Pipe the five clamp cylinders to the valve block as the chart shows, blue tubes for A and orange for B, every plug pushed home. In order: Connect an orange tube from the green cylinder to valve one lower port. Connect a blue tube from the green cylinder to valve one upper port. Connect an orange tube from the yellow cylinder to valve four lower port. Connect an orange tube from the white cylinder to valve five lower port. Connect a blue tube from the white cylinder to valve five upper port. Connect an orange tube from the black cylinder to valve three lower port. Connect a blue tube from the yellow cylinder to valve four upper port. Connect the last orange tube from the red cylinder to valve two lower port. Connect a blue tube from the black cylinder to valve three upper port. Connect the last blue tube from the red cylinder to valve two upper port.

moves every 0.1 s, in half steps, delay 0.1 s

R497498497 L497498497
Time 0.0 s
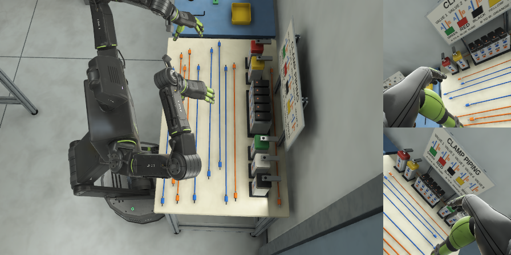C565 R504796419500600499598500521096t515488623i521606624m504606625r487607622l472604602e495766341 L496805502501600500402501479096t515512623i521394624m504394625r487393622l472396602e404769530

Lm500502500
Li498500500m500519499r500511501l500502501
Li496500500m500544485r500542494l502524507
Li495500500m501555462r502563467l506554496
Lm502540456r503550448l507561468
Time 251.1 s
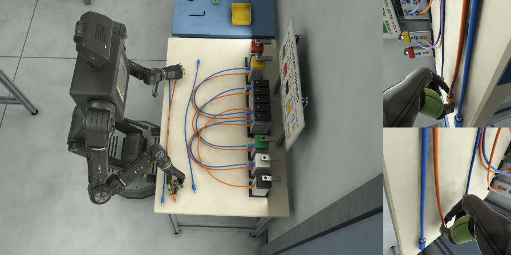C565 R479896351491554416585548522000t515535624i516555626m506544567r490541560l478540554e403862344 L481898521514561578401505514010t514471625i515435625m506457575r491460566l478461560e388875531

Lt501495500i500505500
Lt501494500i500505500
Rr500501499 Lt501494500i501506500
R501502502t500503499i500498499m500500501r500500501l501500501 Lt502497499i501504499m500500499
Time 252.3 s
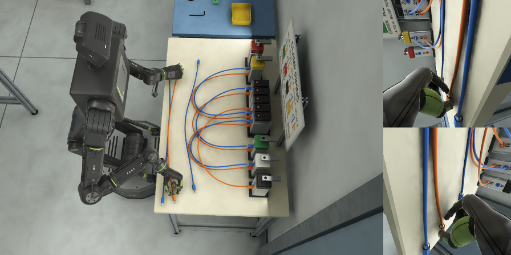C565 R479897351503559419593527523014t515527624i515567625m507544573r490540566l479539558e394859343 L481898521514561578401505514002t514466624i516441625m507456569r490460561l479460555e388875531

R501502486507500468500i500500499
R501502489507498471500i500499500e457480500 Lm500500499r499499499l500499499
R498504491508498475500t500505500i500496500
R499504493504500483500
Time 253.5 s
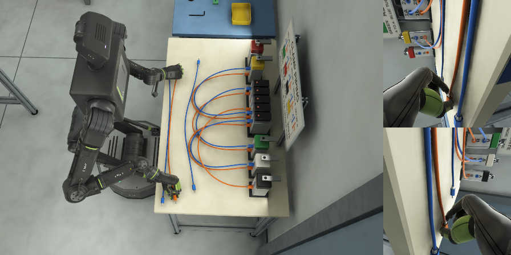C565 R479898347522561424597497525003t514534625i516561626m507544574r490540566l478539560e379854344 L481898521515561578401505514002t514466624i516441625m507456567r490459559l478459553e388875531

Rt501506498i501495498
Rm500500497r500500497l500500497
R503496500500504500500t502510497i502491497m500500497r500500497l500500498 L501498502498498501500t502490498i502510497m500500498r500499499
R504494502500510500500t502511497i502490497m500500497l500500498 L503494500500496503500t502488497i502511496r500499498l500500499
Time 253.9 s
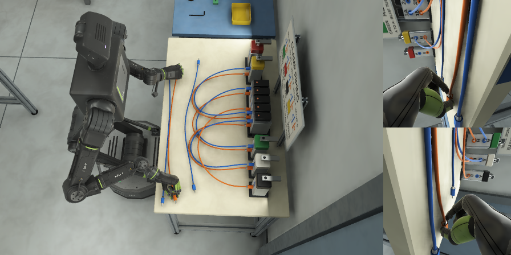C565 R479898347521561424597497524002t515535624i516560625m507544571r491540562l479539556e379854344 L481898521514561578401505514002t514466624i516441625m507456566r490458559l478459553e388875531

R507486502500520503500i501490497m500500497r500500497l501501498 L507488499501490504500m500499497
R507480502498528504500m500500497r500500497l501501498 L510480499500486506500r500499498l500499498
R511468504498528504500m500500497l500501498 L520470502500486506500
R515456505500526503500m500500497r499501498l500500498 L531458502501490504500
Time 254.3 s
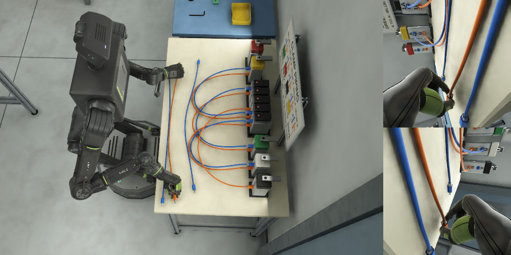C565 R480895347508561421600499509001t515535624i516559625m507544567r491540559l479540554e383860348 L482895521506562578400502507002t514466624i516442625m507455564r490457557l478458551e391877526

R519446516500512503500 L542448509503502503500e557514496
R526438530498496501500m500500497r500501498l500501498 L550440518501516502500
R535436547498480501500e549504490 L550436531500526500500
R541436560500470500500e552500484 L545438540500534500500t502487496i502513496m500500499r500500499
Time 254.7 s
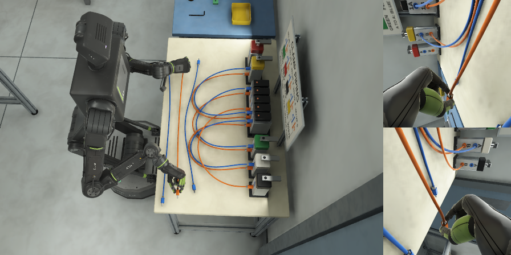C565 R486882353506561421600500507001t515535624i516559625m507544563r490541557l479541551e395867351 L493882524511561578401500514002t514465624i516442625m507455564r490457556l478458551e405880527

R542442567499464498500i502489497m500501499r499502499 L542442546500538500500t502484495i502515495
R543450571499462498500 L542446546500538500500t503482493i503518493
R545456574500462500500t501513495i502487495 L544450539500538500500t503479492i503520491
R548460577500462500500t501516494i502484494 L546454532500538500500t503477491i503523490
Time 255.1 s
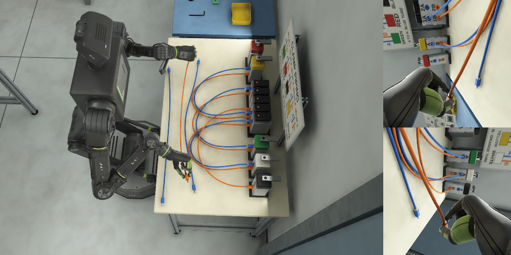C565 R496871368527560425594500534002t515535624i516559625m507545562r490542556l478542551e408868350 L503870533533561573409499542001t515465624i517442625m507455563r490457556l478458551e410873546

R543466571500468500500t502519493i503482493r500501500 L541464523499532498500t503476490i504524488
R534472555500476500500t502521492i503480492 L531476515499524498500
R526476543502480499500t503522491i504479491 L525482510499518498500
R525476542502482499500t502519493i503481493 L522482510500518500500t506481493i503520492
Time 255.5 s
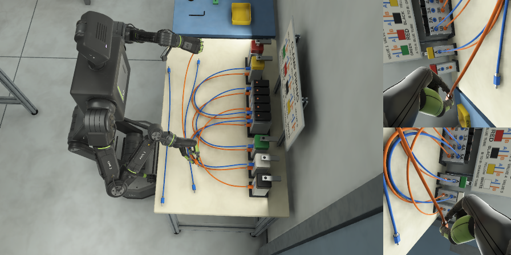C565 R504865381540560431586501551001t515536624i516559625m507545562r490543556l478542551e417869353 L510864537546560565418500558001t512464624i516442625m507455563r490457556l478458551e413866556

R534476555500476500500t501511496i502489496r500500499 L532480512500524500500t506489497i502512496
R547474573500470500500t501509497i501490497 L544476515500530500500t505491497i499511496
R553476584500468500500t501510497 L551478514500532500500t504489497i497513495
R556482587502468499500t501513495i502487495 L553484510500534500500t504485495i501516494
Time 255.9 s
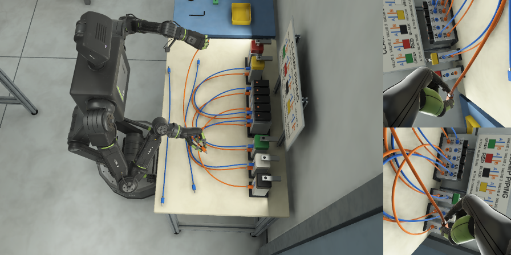C565 R515859397554560441573501568002t515535624i516559625m507545562r490543556l478542551e433869359 L521860539559560554433499574002t515465624i516442625m507455563r490457556l478458551e417855567

R556488587502468499500t502516495i503484494 L554488504499532498500t503482493i503517493
R557490588500468497500t502519493i503482492 L554490501499532498500t503479492i504520492
R557492585500468497500t503521492i504480492 L552492500499532498500t503477491i504522490
R557494585502468499500t503523490i504478490 L552492500502530499500t503476490i503524488
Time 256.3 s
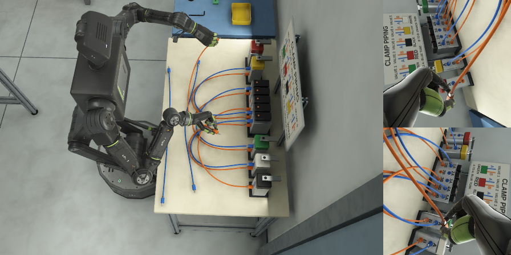C565 R527857414566559453557501582001t515536624i516559625m507545562r490543556l478542551e443868365 L532858540569560540450500587001t516464624i520442626m507455563r490457556l478458551e422847573

R554496588502468499500t503524490 L550496497502530499500i500525488
R549498587502470499500t503523491i501477490 L546500495499530498500i504524489
R544502591502470499500t505522491i500477489 L540502492499530498500
R539506595502470499500 L535504489500530500500
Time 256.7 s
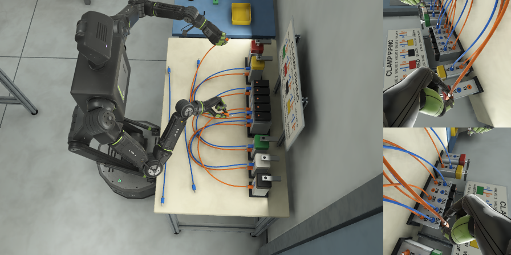C565 R540857437576559472535501594001t513536623i516559625m507545562r490543556l478542551e458864376 L544858538577559522473500596001t515464624i516442625m507455563r490457556l478458551e433839576

R538508597500470500500 L534508487500530500500t504479492i504521491
R537510595502470499500e548466535 L534508487499530498500t504483494i503517493r500499500
R539514588502472499500e546462529 L534512487500528497500t503490497i502511496
R538522575502474499500t505523490i504478490 L534518487502526499500
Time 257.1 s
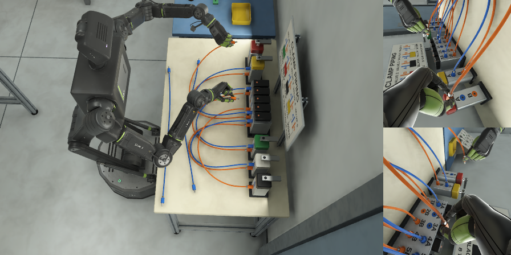C565 R549860459580558488514501599001t514536624i516559625m507545562r490543556l478542551e468857384 L552860536581559505494500600002t515465624i516442625m507455563r490457556l478458551e442842571

R536538554503480500500 L534534487500518500500
R533558530 L533550490500510500500
R532570510502496499500 L532562494
R531574500t506522491i500477489 L531564497
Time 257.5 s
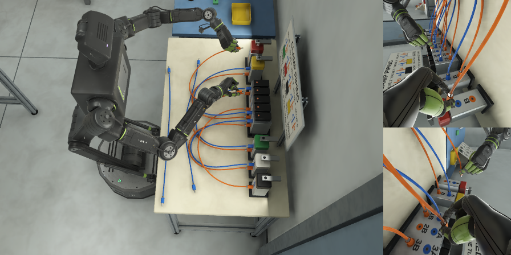C565 R557871468581559496505500600000t514537623i521559625m507545562r490543556l478542551e470855390 L560871534581559497504500600002t516465624i516442625m507455563r490457556l478458551e451847563

R525560495 L524556498
R515542495 L514536498t501487496i502513496
R505522496t506523491i504479491 L507516499502500499500t501486495i502514495
R499506498t503516495i502486495 L499504498t501489496i502511496
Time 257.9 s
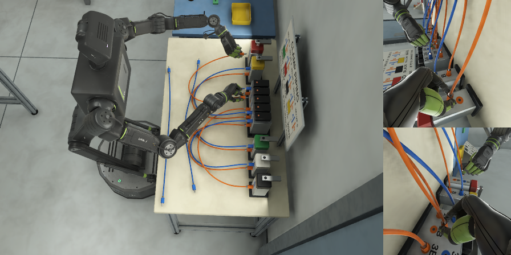C565 R562881467581558496504500600001t516536624i516558625m507545562r490543556l478542551e470856392 L565880533581559497504500600002t516465624i516442625m507455563r490457556l478458551e454850558

Rt502510497i501492497 L496498498t501489497
Rt501510497
hold
Ri501490497
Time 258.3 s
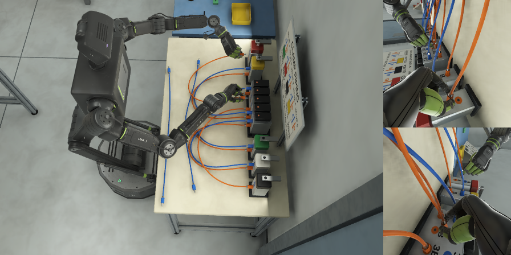C565 R562881467581558496504500600002t517535624i516559625m507545562r490543556l478542551e470856392 L565880533581559497504500600002t515466624i517442625m507455563r490457556l478458551e454850557

R497496497 L497496497
R496496495 L496494495
R495496494 L495494497
Rt500511497
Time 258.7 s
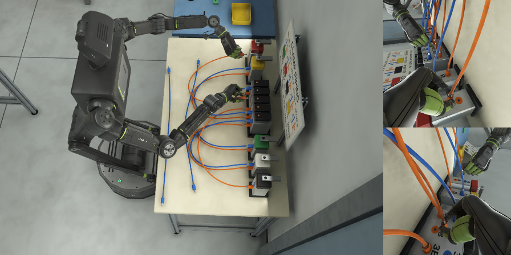C565 R561881467581558496504500600002t517535624i516559625m507545562r490543556l478542551e470856391 L564880533581559497504500600002t515466624i517442625m507455563r490457556l478458551e454850558

L497496497
hold
hold
hold
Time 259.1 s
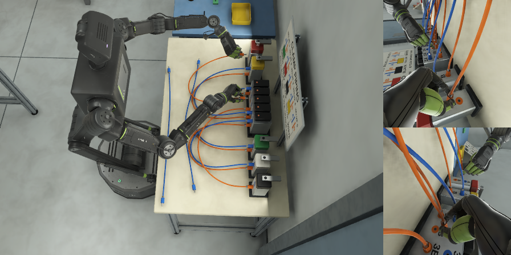C565 R561881467581558496504500600002t516535624i516559625m507545562r490543556l478542551e470856391 L564880533581559497504500600002t515466624i517442625m507455563r490457556l478458551e454850558

hold
hold
Rt500510497i502490497
hold
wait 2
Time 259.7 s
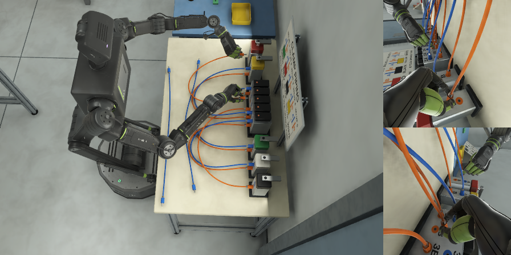C565 R561881467581558496504500600002t516535624i516559625m507545562r490543556l478542551e470856391 L564880533581559497504500600002t515466624i517442625m507455563r490457556l478458551e454850558

R500504497501498504500 L500504497500500503500
R503510497499496508500 L503510497501500507500
R509518495499494511500 L509518498502500511500
R509524495500492516500 L513524497500500513500
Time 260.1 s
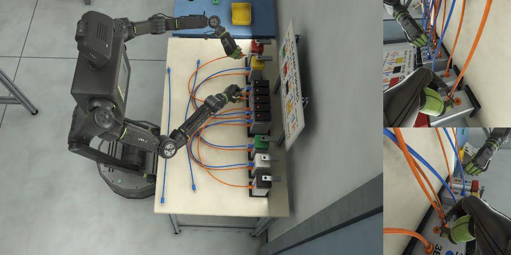C565 R562882467579561498503500600002t516535624i516559625m507545562r490543556l478542551e471855391 L565881533579561497504500600002t515466624i517442625m507455563r490457556l478458551e455850557

R508520493502494514500 L509522495500500513500
R505512496501496510500t500512496i501488496 L505512496501500510500
R500504497501496504500t500510496i501490496 L502504499
R499498498501498502500
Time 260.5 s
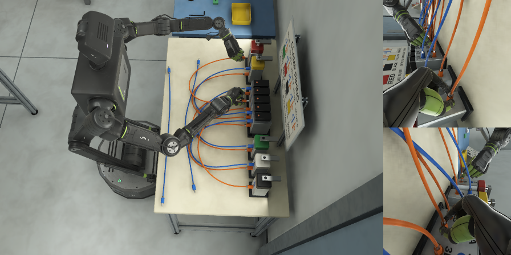C565 R564888466573569502498500600002t515535624i516559625m507545562r490543556l478542551e474850392 L567887532573568497504500600002t515466624i517442625m507455563r490457556l478458551e461848553

hold
hold
R497498500500506500500
R497498500500510500500 L500496497500498500500
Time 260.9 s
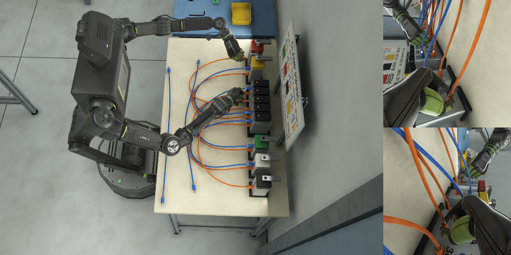C565 R564888466573569502498500600002t515535624i516559625m507545562r490543556l478542551e474850392 L567887533573568497504500600002t515466624i517442625m507455563r490457556l478458551e461848553

R503498500 L506496498
R509496498 L510496497
R507496496500502497500
hold
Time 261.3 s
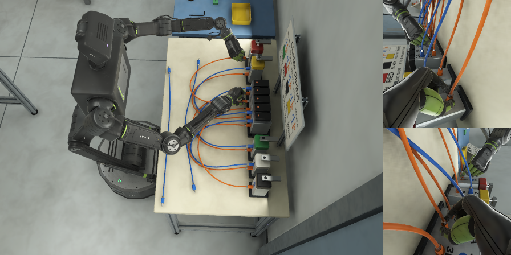C565 R565888466572569499502500600002t515535624i516559625m507545562r490543556l478542551e475850394 L569887532573568498503500600002t515466624i517442625m507455563r490457556l478458551e463848552

R497498497500500500500 Lt501486495i501513495
Lt501488496i501511496
R499498498
Lt501486495i502513495
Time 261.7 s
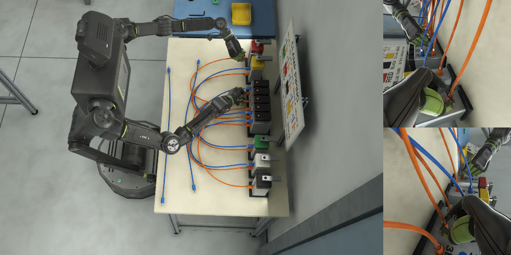C565 R565888466573569499502500600002t515535624i516559625m507545562r490543556l478542551e474850394 L569887532573568498503500600002t515465624i516442625m507455563r490457556l478458551e463848552

Lt501483494i502516494
Lt501482494i503517494
R500496497t501514496i502488496 L502496499t502476490i504523490
R505498496i502487496 L507496499t504470486i506529485
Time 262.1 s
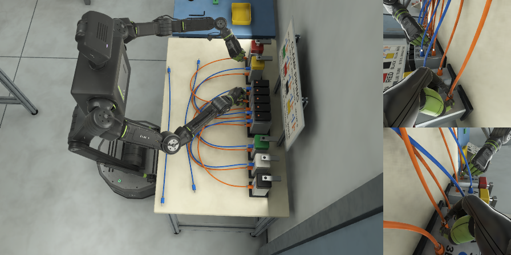C565 R565888466573569498502500600002t515535624i516559625m507545562r490543556l478542551e475850394 L569887532573568498503500600001t515465624i516442625m507455562r490457556l478458551e463848552

R512498495t501516495i503486495 L513498497t504468485i506531484
R516498494t501519493i503482493 L516498497
R520498493t501522491i503479491 L516498497
R519498492t502525489i504476489 L516496497
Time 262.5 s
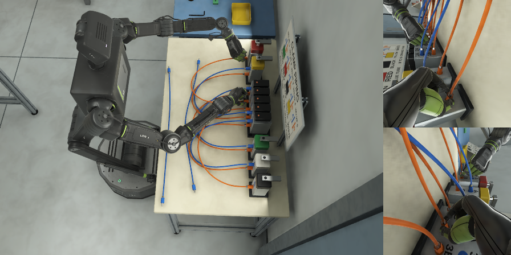C565 R567888466573569499502500600001t515536624i517559625m507545562r490543556l478542551e475849395 L570887532573568497503500600001t515464624i516442625m507455562r490457556l478458551e465847550

R521498487t502528487i505473487 L519496497
R524500488t502530486i506470485 L523496499
R525500486 L523496499
hold
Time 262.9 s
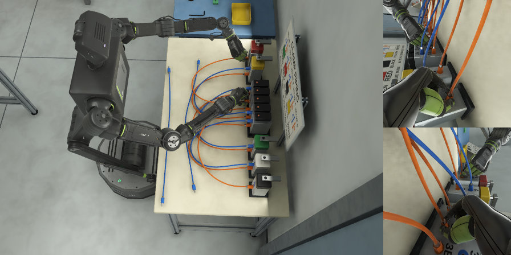C565 R569888466573569499501499600000t516537624i517559625m507545562r490543556l478542551e477847397 L572887532573568497504500600001t516464624i516442625m507455562r490457556l478458551e468845548

Rt503530486
hold
hold
R511500491 L509496498
R502498496 L502496499
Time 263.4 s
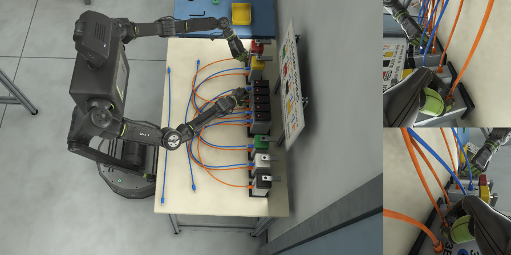C565 R569888466572569500501499600000t517537624i517559625m507545562r490543556l478542551e477847397 L572887532573569497504500600001t516464624i516442625m507455562r490457556l478458551e468845548

R496498498 L499496498
R492496499 L493496498
R492496499 L493496498
R490496501t503527487i505473487 L493496498
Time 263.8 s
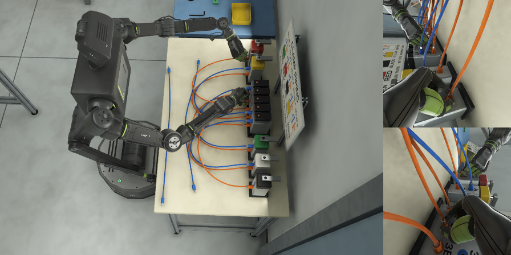C565 R569888466573569499502500600000t516537624i516559625m507545562r490543556l478542551e476848396 L572887532573568498503500600001t515465624i516442625m507455562r490457556l478458551e466847549

Rt503524489i504476489
Rt503519492i504480492 Lt504471487i505527486
Rt503523490i504477490 Lt504479492i504520492r500500499
Rt504526488i503474487 Lt503485495i503514495m500499499
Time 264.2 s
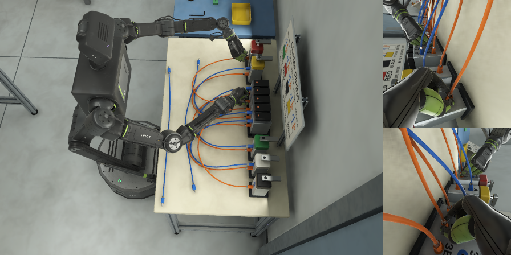C565 R568888466573568498503500600001t515537624i519559625m507545562r490543556l478542551e476849395 L572887532573568498503500600001t515464624i517442625m507455562r490457556l478458551e465847550

Rt504529486i502471485 Lt503482494i501518493
Rt505530485i504469484 Lt503481493i498520491
Ri505470484 Lt504477491i501523490m500501501
Rt504517493i503482493 L492496497t503487496i502513495m500500501
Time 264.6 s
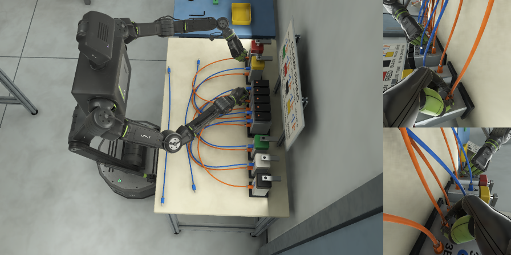C565 R568888466573568498503500600000t514537623i516559625m507545562r490543556l478542551e476849395 L571887532573568498503500600002t514465624i516442625m507454562r490457555l478458551e465847550

R490496501t501502500i501498500 Lt501499500i503502500m500499500
R489496502t500498500i500502500 L490496498t501502500i502498500m500499499
R487496500t500496500i499504500 Lt501504500i502496500
R489492499t501493500i500507500m500499502r500499502l500499501 L490494498t501507500i500492500m500501502r500501502l500501501
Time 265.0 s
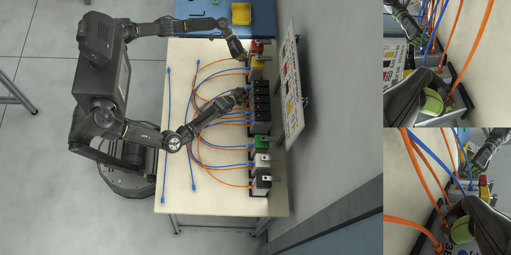C565 R567888466573569498503500600004t514534624i517561625m507545562r490543556l478542551e475849395 L571887532573568498503500600005t514467624i518440626m507454562r490457555l478458551e464847551

R492486499t501492500i499506500m500499507r500499504l500499503 L493486498i498493500m500501505r500501504l500502504
R487474498t501495500i499503500m500498507r500498507l500498506 L489474499500498500500i497496500m500503508r500502507l501503504
R475458492500502500500i499500500m499499507 L475458498t500501500m500502507r500501505l501501505
R457450484500506500500m499500505r500500502l500500502 L455450496500494500500m499501507r500500502
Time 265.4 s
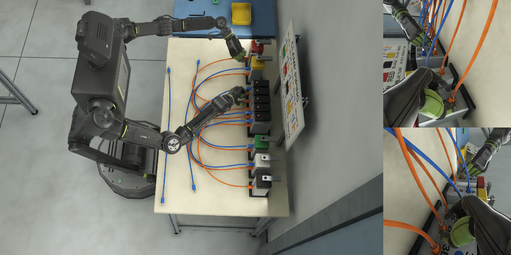C565 R566885466573568499502500600013t515527624i516567625m507544568r490541560l478540554e475849393 L569885532573568498503500600014t515473625i517433626m507456567r490458560l478460554e463847552

R441450469500512500500r500500502l501500502 L441450495502486499500m500500502r500500502l500500503e437494556
R431454454500518500500t500500501m500500502r500500502 L430454492502480499500m500500502
R428456443499522498500m500500502r500499503 L424458488500478500500m500500502r500500502l500500502
R427460439499524498500r500500502l500500502 L423460487499476498500r500500502
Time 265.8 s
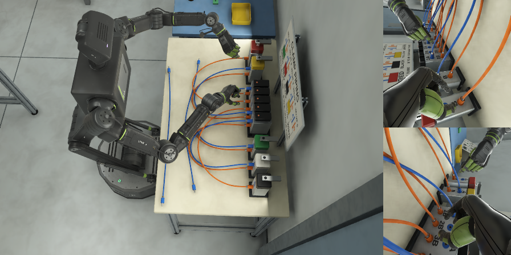C565 R554875460573568492511500599013t515527624i515567625m506543573r490541564l479539558e470854383 L558875532573568506493499600013t515473625i516433626m507457572r490459563l478461558e449846564

R425462437499524498500 L423460487499476498500l501500501
R426464435499526498500r500500501 L423464487499476498500r500501501
R427472431500526500500 L427472486502474499500r500501501e444482527
R432482427500528500500 L430482483502472499500e451498513
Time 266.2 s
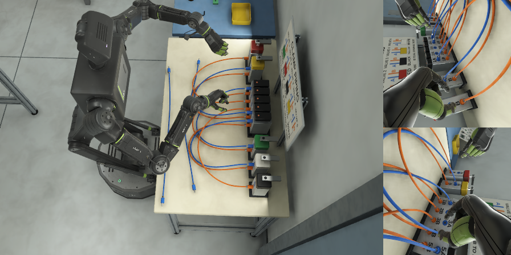C565 R536866444571567477531500595013t515527625i515567625m506543574r490540566l479539559e459861371 L539866531572567521472499596013t515473625i516433626m506457574r490459565l479461559e431839576

R435494421497530500500 L436492484500472500500e456516501
R438502416497530500500 L439500484500470500500
R440506414499530498500 L440504485502468499500
R440506414499530498500 L440502485500468497500
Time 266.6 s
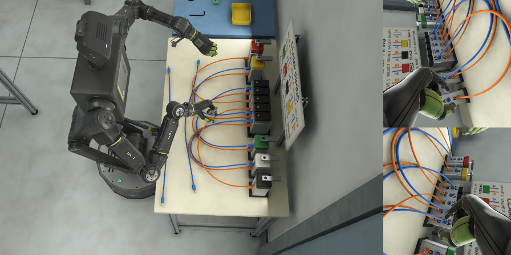C565 R522865427565566462550500586013t515527625i515567625m506543574r490540566l479539559e447864362 L525865528566566536452499588013t515473625i516433626m506457574r490460566l479461559e422845574

R440506414497530500500 L440502485502470499500
R441506413497530500500 L440512485502470499500
R441508413497530500500 L440530485502468499500
R445516421497528500500 L444540487502470499500
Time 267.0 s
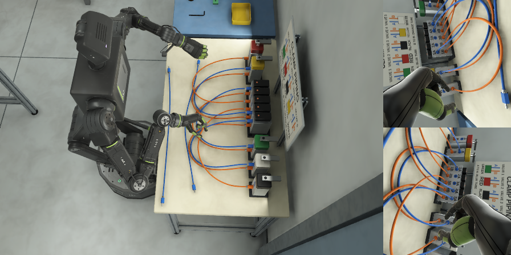C565 R509866408556565449568499573013t515527625i515567625m506543574r490540566l479539559e434865352 L512867526557565551433500575013t515473625i516433626m506457574r490460566l479461559e414856566

R457530437497522500500 L457538490502478499500
R467540452499518498500 L467536492503484500500
R471542459500516500500 L471536493503484500500
R472540458498514501500 L471532493502484499500
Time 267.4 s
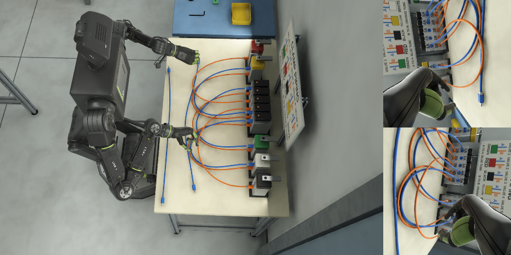C565 R500871396549564441578499563013t515527625i515567625m506543574r490540566l479539559e424864347 L503875525549564559423500564013t515473625i516433626m506457574r490460566l479461559e407863559

R471534457497514500500 L471526493500484500500
R471526457499514498500 L471522493500486500500
R471524457500514500500 L472520492502486499500
R464526449500518500500 L467520492502482499500
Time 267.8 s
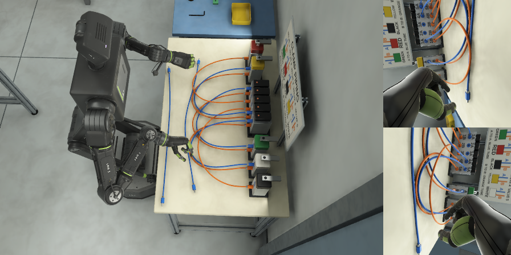C565 R493879385541564435585499553013t515527625i515567625m506543574r490540566l479539559e411859341 L496882524541564565415500553013t515473625i516433626m506457574r490460566l479461559e398869549

R454530434499524498500 L454522489502476499500
R445528421499528498500e449450462 L446520489502470499500
R443522415499530498500 L443514488502468499500
R443516415499530498500 L443508488502470499500
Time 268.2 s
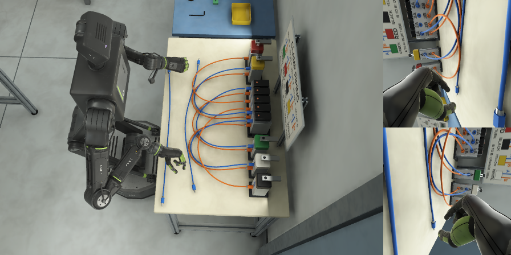C565 R484885372531563429592498539013t515527625i515567625m506543574r490540566l479539559e402852335 L487886522531563571408501539013t515473625i516433626m506457574r490460566l479461559e390872540

R443512415497530500500 L444502490502470499500
R447506419497530500500 L448498492502470499500
R453498427497530500500 L452494493502470499500e476502450
R465494443498528501500 L465488496502470499500e500508466
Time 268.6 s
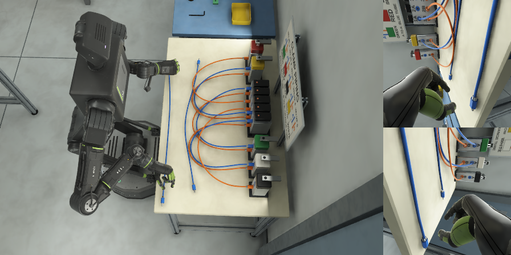C565 R469887351514562423599497516013t515527625i515567625m506543574r490540566l479539559e395834325 L472886520513562577401502514013t515473625i516433626m506457574r490460566l479461559e379873524

R479492466500526500500e502490496 L480482498502472499500e525518476
R491492484499524498500e499518508 L494484500500478500500e534520484
R499492496497518500500 L501498502500484500500e529514494
R501494502498510501500 L503508503500490500500
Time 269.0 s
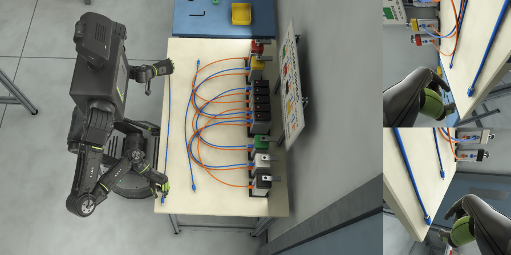C565 R465886345502562422600496499013t515527625i515567625m506543574r490540566l479539559e395833325 L467883519500562579400503497013t515473625i516433626m506457574r490460566l479461559e383876521

hold
hold
hold
hold
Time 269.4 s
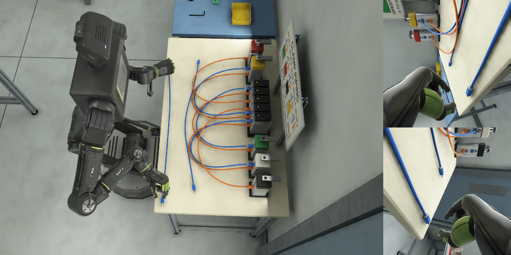C565 R464886344498562421600496495013t515527625i515567625m506543574r490540566l479539559e395836326 L467884519497562579400503493013t515473625i516433626m506457574r490460566l479461559e385876520

hold
R505498503 L504502505
L505502506
L504502505
hold
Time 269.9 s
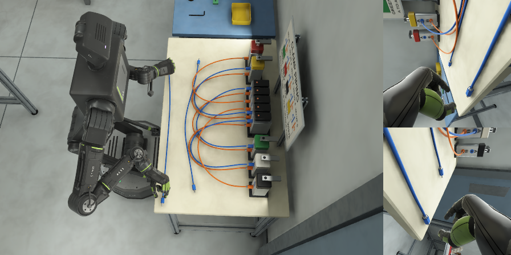C565 R465886345498562421600496495013t515527625i515567625m506543574r490540566l479539559e395836327 L468885520497562579400503493013t515473625i516433626m506457574r490460566l479461559e385876520

hold
R505510509t500503500i500497500 L503514503e502500509
R506524516t501509498i501492498m500500499r500500499 L503528503e499498514
R507536518500498500500t500503500i500497500m500501500r499500500 L503542503
R506542516t501511497i501490497m500500499r500500499l500500499 L503548503
